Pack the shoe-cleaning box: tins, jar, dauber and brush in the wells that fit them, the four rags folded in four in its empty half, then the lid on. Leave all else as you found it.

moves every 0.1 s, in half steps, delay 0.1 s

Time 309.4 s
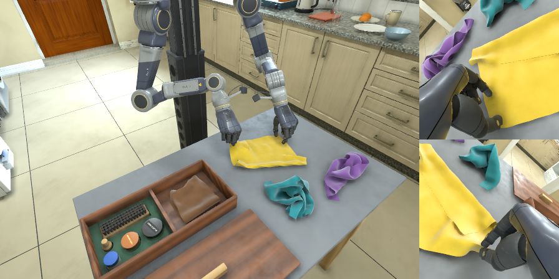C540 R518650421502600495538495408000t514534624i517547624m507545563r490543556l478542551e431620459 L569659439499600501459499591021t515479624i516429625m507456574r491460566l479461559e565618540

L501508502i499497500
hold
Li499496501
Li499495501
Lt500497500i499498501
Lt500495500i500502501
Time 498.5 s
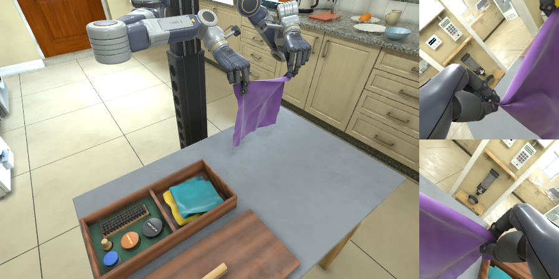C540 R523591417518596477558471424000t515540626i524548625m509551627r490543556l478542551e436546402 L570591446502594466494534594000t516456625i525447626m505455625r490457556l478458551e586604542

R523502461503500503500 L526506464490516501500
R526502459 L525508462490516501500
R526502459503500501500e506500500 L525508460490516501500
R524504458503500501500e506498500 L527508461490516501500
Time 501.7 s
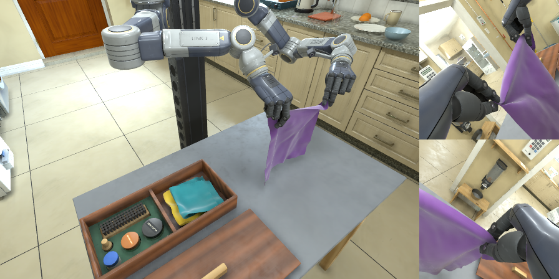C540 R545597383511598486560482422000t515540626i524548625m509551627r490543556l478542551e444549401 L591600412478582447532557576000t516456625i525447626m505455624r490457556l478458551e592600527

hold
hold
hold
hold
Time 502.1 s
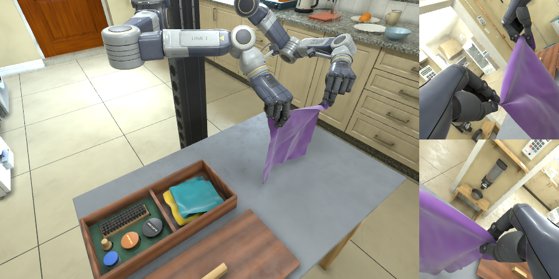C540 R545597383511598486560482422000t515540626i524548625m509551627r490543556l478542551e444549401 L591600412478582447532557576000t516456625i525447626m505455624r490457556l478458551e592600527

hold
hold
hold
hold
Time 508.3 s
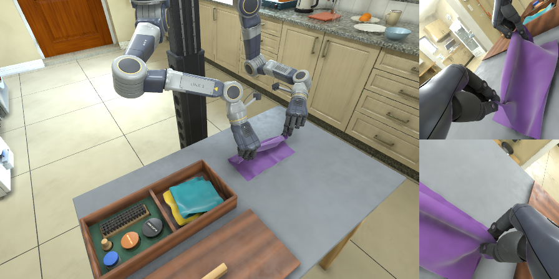C540 R529647399490598514557517420000t515540626i524548625m509551627r490543556l478542551e443571404 L573648431484590459530544585000t516456625i525447627m505455624r490457556l478458551e556622540

R506522481506500504500 L505516484
R505520484 L506514485502498499500
R503510491503500501500 L504508492
R499502498
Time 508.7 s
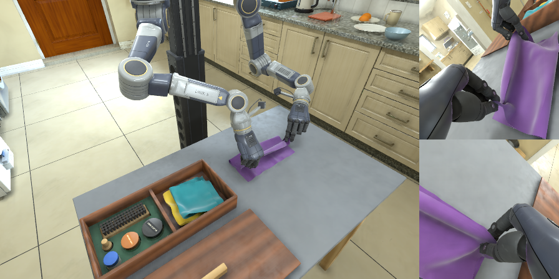C540 R530651395488598518556522420000t515540626i524548625m509551627r490543556l478542551e445573404 L575651427485591460530542585000t516456625i525447627m505455624r490457556l478458551e560621538

hold
hold
hold
R500506500 L499506498501500497500
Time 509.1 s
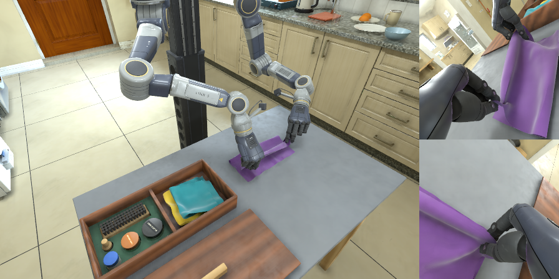C540 R530652395487597519556523421000t515540626i524548625m509551627r490543556l478542551e445573405 L575651427486591460530542585000t516456625i525447627m505455624r490457556l478458551e560620538

R499514498 L501512496503500497500
R499516498e509502501 L501514496504500499500
R500514500501500502500 L501512496504500499500
R497514499 L501512496504500499500
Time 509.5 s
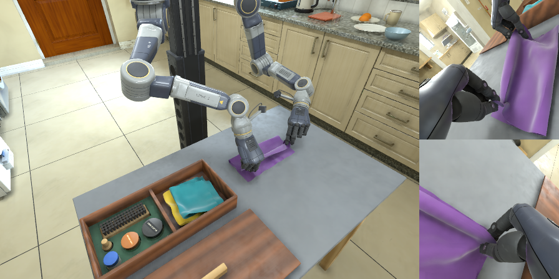C540 R530655394487597519556523421000t515540626i524548625m509551627r490543556l478542551e447573405 L575654426487592462531540586000t516456625i525447627m505455624r490457556l478458551e562619537

R497514499 L501512496504500499500
R499508498502500499500 L501506496
hold
R499498503
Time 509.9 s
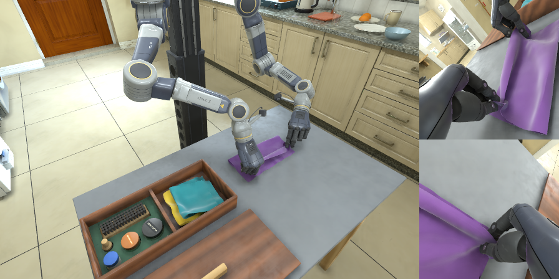C540 R530657394486597520556524421000t515540626i524548625m509551627r490543556l478542551e447575405 L575656424487593464531538587000t516456625i525447627m505455624r490457556l478458551e564619536

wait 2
L499498503
hold
R501498502
hold
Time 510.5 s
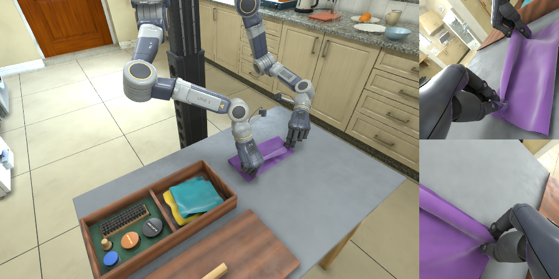C540 R530657394486597520556524421000t515540626i524548625m509551627r490543556l478542551e447575405 L575656425487593464531538587000t516456625i525447627m505455624r490457556l478458551e564619536

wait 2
Rt501518493i497493497m497490495 Lt500487495i497509497m500504498
Rt501509496i499500499m498498497r500499502l500499501 Lt500496497i498502498m501496499r500501502l500501501
Rt500494499i501512502m498510499r500498506l501499503 Lt499510500i499491500m501484501r500502506l501502505
Rt500485499i501519501m499517499l501498507 Lt499518500i500485500m500482501r500503507l501503506
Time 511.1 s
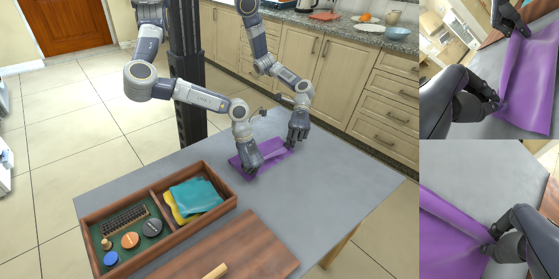C540 R530657394486597520556524421000t514539625i524549625m507551626r490542557l478541552e447575405 L575656425487593464531538587000t516456624i524445626m506452624r490458557l478459552e564619536

Rt501484500i500521500m499518500l500499504 Lt499520500i500484499m500481501r500501507l500501506
Rt500489500i499513498m500510500r500500502 Lt499512500i500492499l500500504
Ri500505499r500500502l500500502 Lt500505500r500500502
Rt500499500r500500502 Lt500501500r500500501
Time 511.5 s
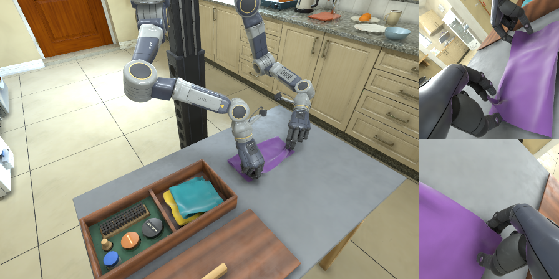C540 R530657394486597520556524421030t515524625i524569625m506570625r490541563l478540557e447575405 L575656425487593464531538587031t515476624i524430625m506431625r490460565l479461559e564619536

Rr500500502
Rl501500501
Rr500499501
Rr500499501
Rr500499501
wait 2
R498486501 L501488502
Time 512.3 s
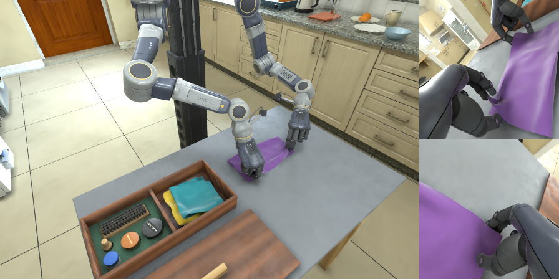C540 R530657394486597520556524421031t515524625i524569625m507570625r490540566l479539559e447575405 L575656425487593464531538587031t515476624i524430625m506430625r490460566l479461559e564619536

R500474500 L503478503
R499470498 L503472503
R497470499 L503472503
R501470502 L506472506
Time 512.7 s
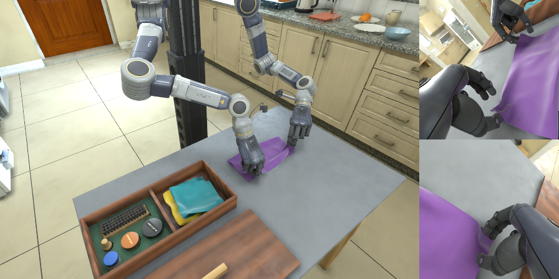C540 R530651394486597520556524421031t515524625i524569625m507570625r490540566l479539559e446572404 L576651425487593464531538587031t515476624i524430625m506430625r490460566l479461559e565619536

R501472504 L511470509502498499500e518492504
R503474508497490497500e496482495 L519468513504490501500
R506476511494480494500 L527464516508480499500
R507478515491476492500 L530462521509476497500
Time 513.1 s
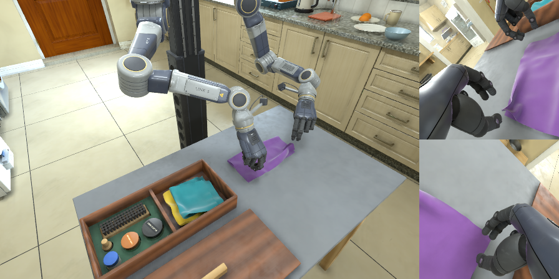C540 R532645394487598516563521425031t515524625i524569625m507570625r490540566l479539559e445569403 L581644427490594467524535591031t515476624i524430625m506430625r490460566l479461559e567618538

R506482517490474491500 L536460524509474497500
R506482517493476492500 L538460525510474499500
R508480516493476492500 L535462522510476499500
R508480516493476492500 L522478514506486498500
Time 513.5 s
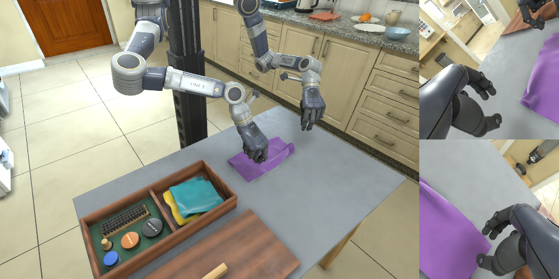C540 R534641398491599508577512437031t515524625i524569625m507570625r490540566l479539559e441568403 L589636433498596473506527596031t515476624i524430625m506430625r490460566l479461559e567617539

R505482515493478492500e489486498 L506492506502496499500
R503488509494486496500e495490497
Re502498499
hold
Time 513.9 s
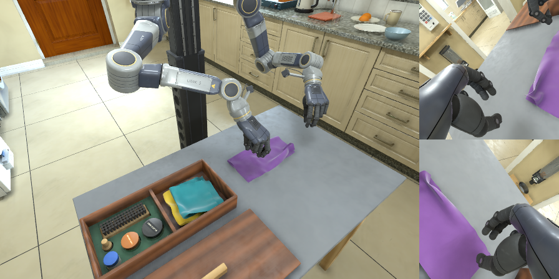C540 R535639399494600503584507446031t515524625i524569625m507570625r490540566l479539559e439566403 L591635433498596474504526596031t515476624i524430625m506430625r490460566l479461559e568617539

hold
R505502509501486497500t500497500i500504500m500504500 L504494507
R510506516501472496500t500494500i500507500m500507500 L511488513
R511506515499468496500t500494500 L512486517
R514506516499468498500 L512486517
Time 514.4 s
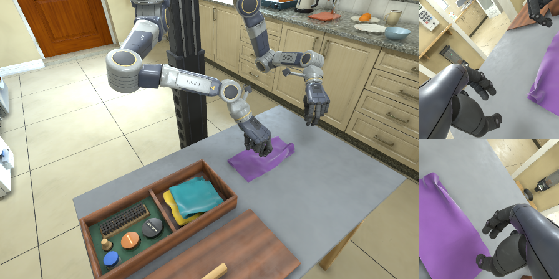C540 R536640401495600503589506455037t515521625i524573626m507573625r490540566l479539559e439566403 L592634434498596474504526596031t515476624i524430625m506430625r490460566l479461559e568617540

R512506517499468498500e513486496 L514486516502500499500
R511506515501468497500 L514486516
R513506514501468496500 L514484516
R512506517499468496500 L514486516
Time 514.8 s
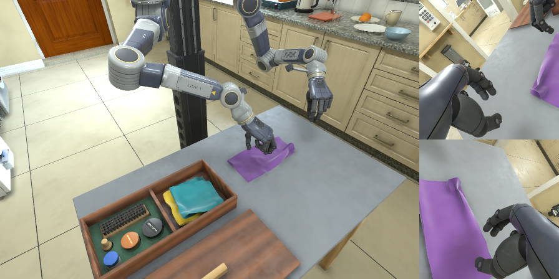C540 R539641404496600502598504478044t515518625i524576625m507576625r490540566l479539559e441563402 L595631438499597474504526597031t515476624i524430625m506430625r490460566l479461559e569616541

R512506517499468496500 L512486517
R512506517501468496500 L511486515499502498500
R511506515501468497500 L507492508
R511508515499466498500e516522505 L501496504500500500500
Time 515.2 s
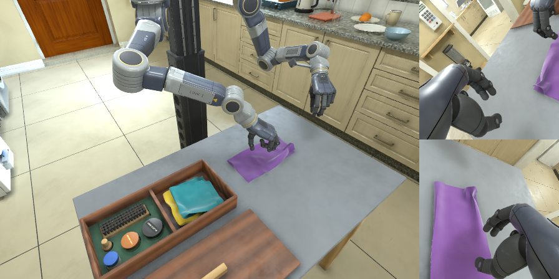C540 R542643407499600501600501503044t515517625i524576625m507576625r490540566l479539559e443566403 L598628441499597474505526596031t515476624i524430625m506430625r490460566l479461559e571615542

R511510515499466496500 Le508496504
R511512515499468496500
R509516514499474498500
R508520510499478498500
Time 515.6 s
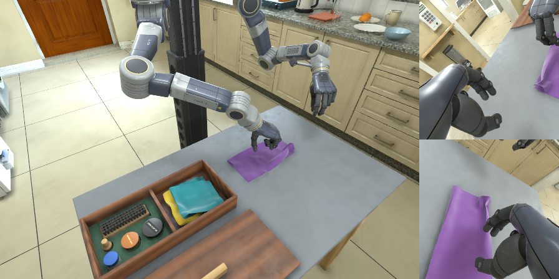C540 R545645410500600501596499528044t515517625i524576625m507576625r490540566l479539559e447572404 L599627441499597474505526597031t515476624i524430625m506430625r490460566l479461559e571615543

R506524511499478498500
R506526511500480500500
R506526511500480500500
R507524508501480497500
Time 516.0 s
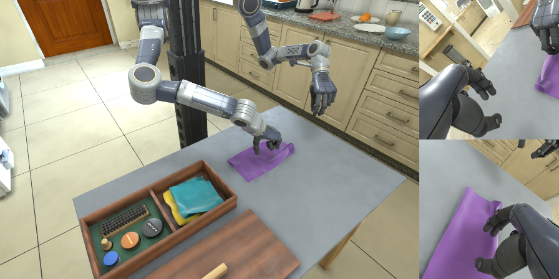C540 R548652413501600501589499545044t515517625i524576625m507576625r490540566l479539559e452579407 L599627441499597474505526597031t515476624i524430625m506430625r490460566l479461559e571615543

R502516506
R499504503500496500500
hold
hold
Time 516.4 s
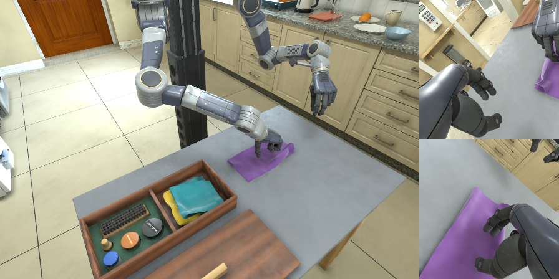C540 R548655414501600502585498552044t515517625i524576625m507576625r490540566l479539559e454582408 L599627441499597474505526597031t515476624i524430625m506430625r490460566l479461559e571615543

R498506501
R498514501
R498516501e505504503
R496516499
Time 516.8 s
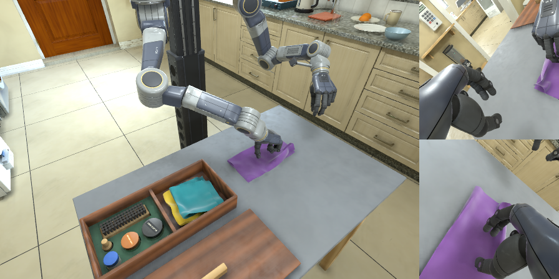C540 R548657414501600501585498552044t515517625i524576625m507576625r490540566l479539559e455582409 L599627441499597474505526597031t515476624i524430625m506430625r490460566l479461559e571615543

R496514501
R499510503
R498508501
R498510501
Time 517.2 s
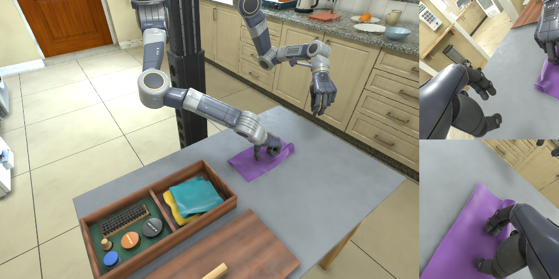C540 R548659413501600501585498552044t515517625i524576625m507576625r490540566l479539559e455583409 L599627441499597474505526597031t515476624i524430625m506430625r490460566l479461559e572615543

R498512501
hold
Rt500501500
hold
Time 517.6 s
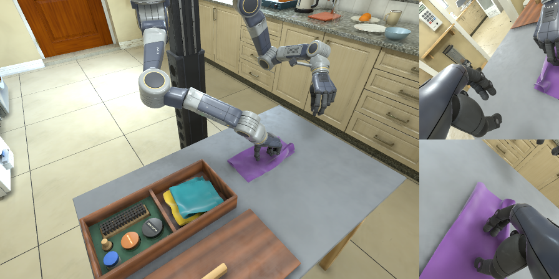C540 R548659413501600501585499552045t516517625i524576625m507576625r490540566l479539559e456583409 L599627442499597474505526596031t515476624i524430625m506430625r490460566l479461559e572615543

Rt499506500i500495500m500496500
R497510503t499512500i500488500m500488500
Rt500514498i499494499m500494499r500500499l500500499
Rt502528493i498488497m499489496r500500497l500500497
Rt504536486i498484494m499485493
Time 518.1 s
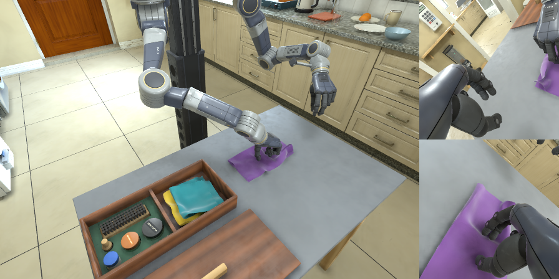C540 R548659413501600501585499552030t515523624i524567625m507568625r490540566l479539559e456583409 L598627442499597474505526597031t515476624i524430625m506430625r490460566l479461559e572615543

Rt503527489i498486496m499487495r500500497l501500497
Rt501515494i499490498m500491498r500500497
Rt501511496i499491498m500494499r500500497l501501498
Rt501508497i499492498r500500497l500500498
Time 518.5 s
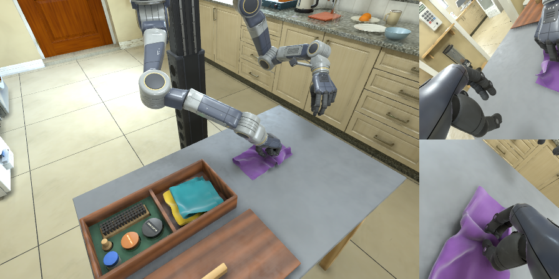C540 R548660413502600501585498552000t517546618i522559623m506558621r490540562l479540555e455584410 L599627442499597474505526597031t515476624i524430625m506430625r490460566l479461559e572615543

Rt500504500i500494499m500496500l500500498
Rt499502500m500497500r500501497l500500498
Rt499499502i500496500m500499501l500501498
Rt499497502i500497500
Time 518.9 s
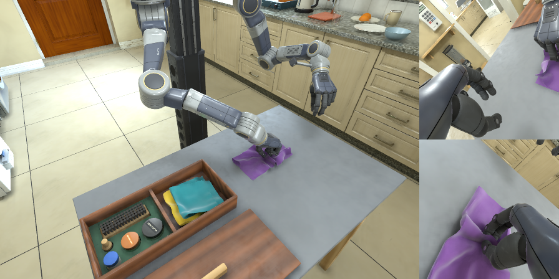C540 R549660413502600502585497552000t517545620i523558624m506557623r490540558l479540552e455584410 L599627442499597474505526597031t515476624i524430625m506430625r490460566l479461559e572615543

Rt499496502i500499500m500500501r499501499l500501499
Rt499496502r499502500l500501500
Rt499496502i500500501m500501501r500501501l500500502
Rr500500503l500499503
Rt499496501r500499503l501499503
Rr500499503l501499503
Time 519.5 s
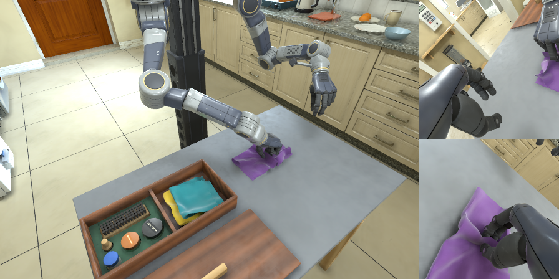C540 R549659414502600502585497552001t516541623i523556625m506557624r490542559l478541554e455584410 L599627442499597474505526596031t515476624i524430625m506430625r490460566l479461559e572615543

Rr500499503
Rt500497501l500499502
Rt500501500i500499500m500499500r500500502
Rt501507498i500496499m500496499r500501500
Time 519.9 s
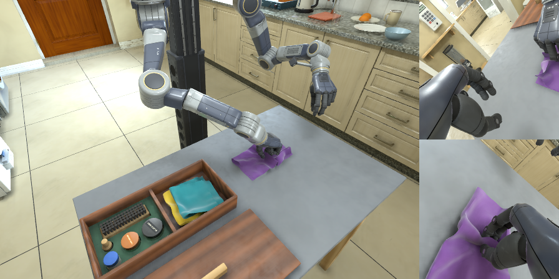C540 R549659414502600502585497552002t515540623i523556625m506557624r490540562l479539557e455584410 L599627442499597474505526597031t515476624i524430625m506430625r490460566l479461559e572615543

Rt501514495i499493497m500493497r500501498l501501498
Rt501515494i499492497m500493496r500500497
Rr500500497l501501498
Rr500500497l500500498
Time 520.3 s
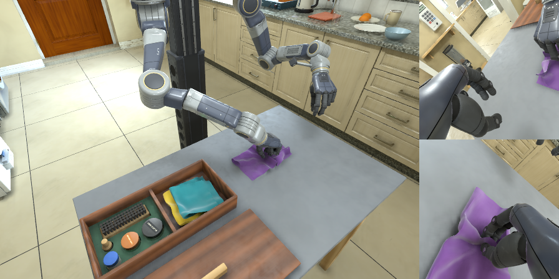C540 R549660413502600502585498552000t516542622i524555624m507555624r490541560l479540555e455584410 L599627442499597474505526597031t515476624i524430625m506430625r490460566l479461559e572615543

Rm499494497l500500498
Rr500501497l500500498
Rl500501498
hold
R494500502r499501499l500501499
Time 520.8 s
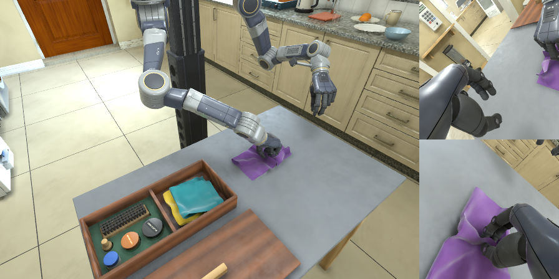C540 R549660413502600502585498552000t516542622i524555624m506555624r490542557l479541552e455584410 L599627442499597474505526597031t515476624i524430625m506430625r490460566l479461559e572615543

R494494502
R498488501m500494497
R498480501
R499474503
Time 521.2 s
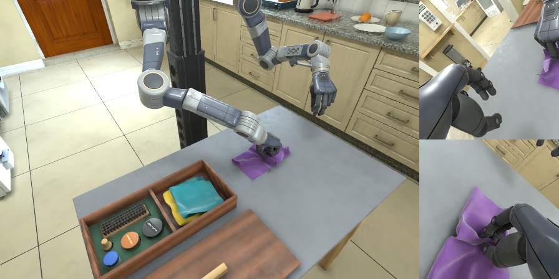C540 R548658413501600501585498552000t515543622i524554624m506554623r490543556l478542551e455583409 L599628441499597474505526597031t515476624i524430625m506430625r490460566l479461559e572615543

R499470503
R498468501e497478491
R498470501 L498500501
R498480501
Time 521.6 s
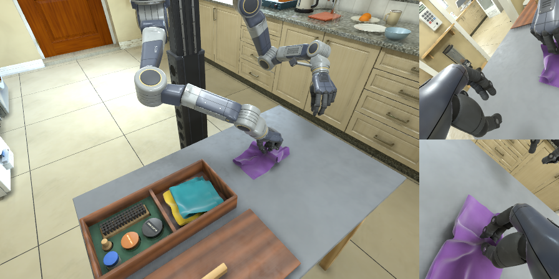C540 R548652413501600501585498552000t515543622i524554624m507554623r490543556l478542551e454580407 L599627442499597474505526597031t515476624i524430625m506430625r490460566l479461559e572615543

hold
hold
hold
hold
R499484503
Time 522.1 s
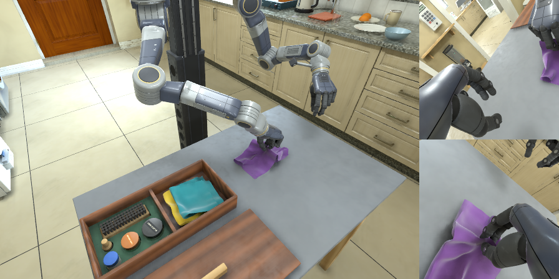C540 R548650413501600501585498552000t515543622i524554624m507554623r490543556l478542551e453578407 L599628441499597474505526597031t515476624i524430625m506430625r490460566l479461559e571615543

R496466501
R496460499
R497462499
R498462501e497476492
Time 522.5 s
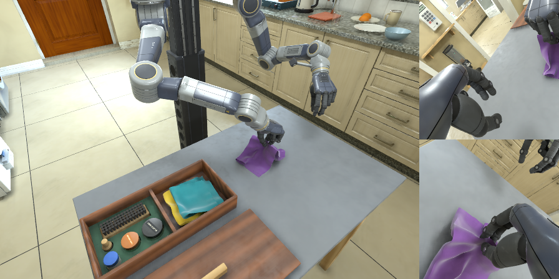C540 R548643413501600501585498552000t515543622i524554624m507554623r490543556l478542551e452576406 L599628441499597474505526597031t515476624i524430625m506430625r490460566l479461559e571615543

R497460499e495472491
R497458499
R497456499
R496452499
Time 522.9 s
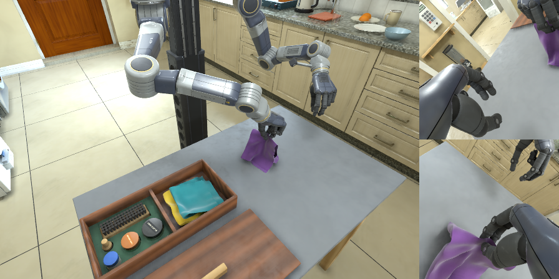C540 R548633413502600501585498552000t515543622i524554624m507554623r490543556l478542551e451569403 L599628441499597474505526597031t515476624i524430625m506430625r490460566l479461559e571615543

R496454499
R497452497e500474494
R497456499e498472494
R498474501
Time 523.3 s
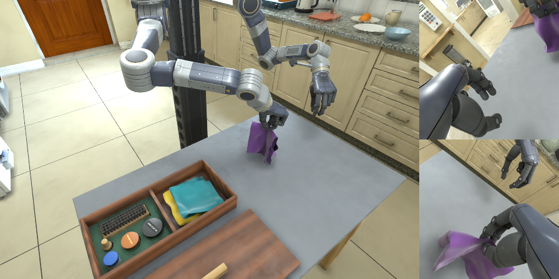C540 R547623412502600501585498552000t515543622i524554624m507554623r490543556l478542551e449564402 L599627441499597474505526597031t515476624i524430625m506430625r490460566l479461559e571615543

hold
hold
R498498501
hold
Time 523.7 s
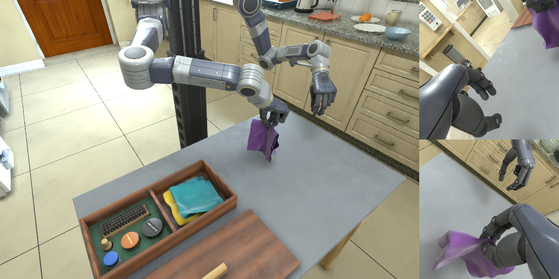C540 R547622412501600501585498552000t515543622i524554624m507554623r490543556l478542551e449563402 L599628441499597474505526597031t515476624i524430625m506430625r490460566l479461559e571615543

hold
hold
hold
hold
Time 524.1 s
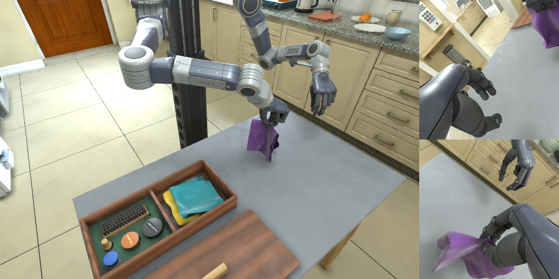C540 R547622412501600501585498552000t515543622i524554624m507554623r490543556l478542551e449563402 L599628441499597474505526597031t515476624i524430625m506430625r490460566l479461559e571615543

hold
hold
hold
hold
